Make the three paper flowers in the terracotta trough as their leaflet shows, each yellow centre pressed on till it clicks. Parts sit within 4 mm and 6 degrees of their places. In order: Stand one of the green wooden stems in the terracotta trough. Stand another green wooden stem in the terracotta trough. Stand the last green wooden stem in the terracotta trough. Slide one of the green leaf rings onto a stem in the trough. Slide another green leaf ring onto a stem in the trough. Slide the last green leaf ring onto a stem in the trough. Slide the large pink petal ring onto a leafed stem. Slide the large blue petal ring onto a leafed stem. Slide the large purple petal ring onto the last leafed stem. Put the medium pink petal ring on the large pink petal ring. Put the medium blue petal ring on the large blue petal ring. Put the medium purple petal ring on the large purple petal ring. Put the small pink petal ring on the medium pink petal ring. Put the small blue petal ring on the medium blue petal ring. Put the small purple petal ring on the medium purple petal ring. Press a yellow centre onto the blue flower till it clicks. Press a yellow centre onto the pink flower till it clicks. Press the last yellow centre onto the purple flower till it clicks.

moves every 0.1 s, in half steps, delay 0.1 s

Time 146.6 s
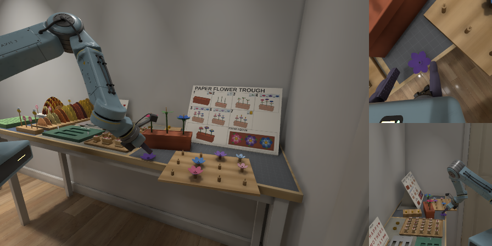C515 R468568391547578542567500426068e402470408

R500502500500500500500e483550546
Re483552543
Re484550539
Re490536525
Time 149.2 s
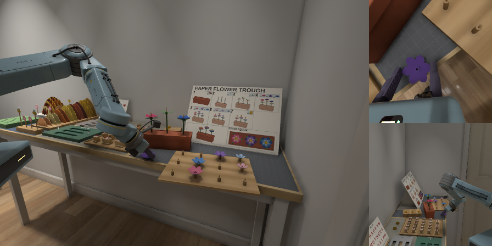C515 R470571393548578540565500424059e398485419

R490420512500518500500e443444513
R486408517500520500500e427432513
R483400520500522500500e422430506
R483398520500524500500e418434502
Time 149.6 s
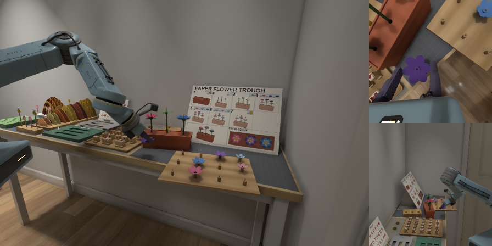C515 R468554396553578534554500416059e383471421

R487400528500526500500e418442499
R497408539500526500500e422454500
R508424556498526499500e437476508
R520442571498528499500e452498515
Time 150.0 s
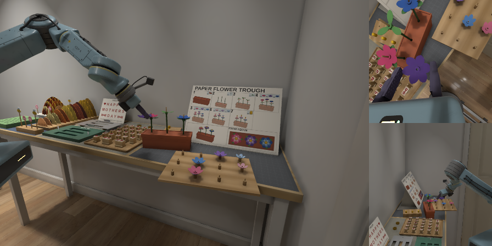C515 R466533403558578523537501407059e367461422

R524470569500524500500e475516518
R523488557501516498500e490524518
R515496536501508498500e497520513
R506500518500504500500
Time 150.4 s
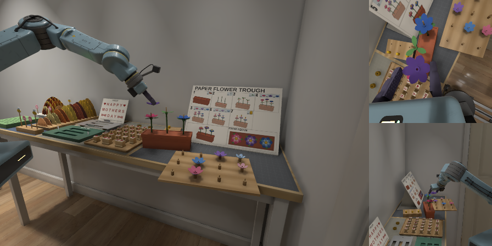C515 R471527416561578514522500402059e364465425

R503500505
hold
hold
hold
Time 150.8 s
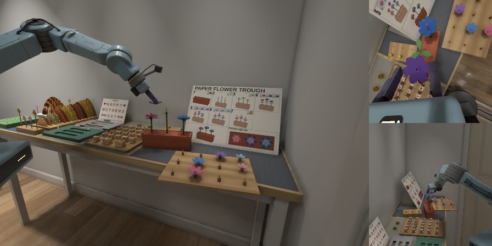C515 R472527418561578513521500402059e364465426

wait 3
R520504504
R539508506
R548510508
R539508509
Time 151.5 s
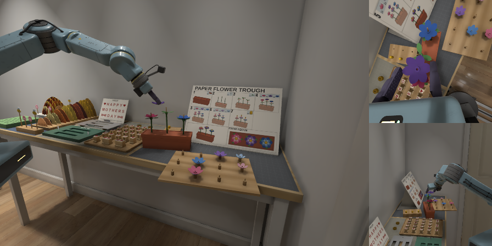C515 R477528419561578513521500402059e370468425

R526504506
R516504503
R506506502
R502512501
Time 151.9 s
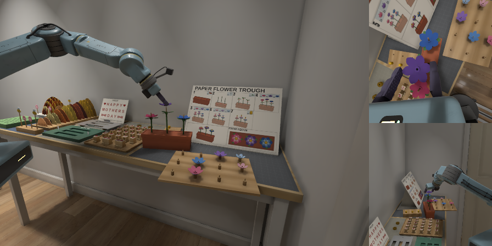C515 R482529420561578513521500402059e374470425

R498516499500502500500
R500520497
R500520500
R500520500
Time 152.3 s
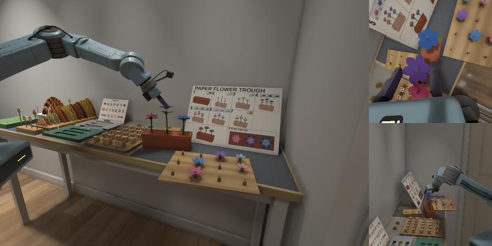C515 R482533419561578512520500402059e374472426

hold
R500504500
hold
hold
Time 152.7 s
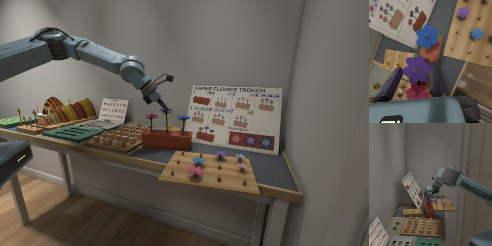C515 R482535420561578513520500402059e375473426

R500500500500500500507
hold
hold
hold
R501492498
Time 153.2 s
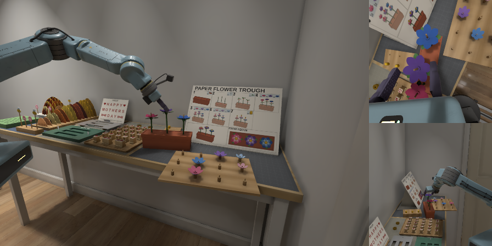C515 R482535420561578513520500402066e375473426

R501478496500498500500
R506462487e500482490
R513448472500498500500e510472482
R522460451500496500500e524470473
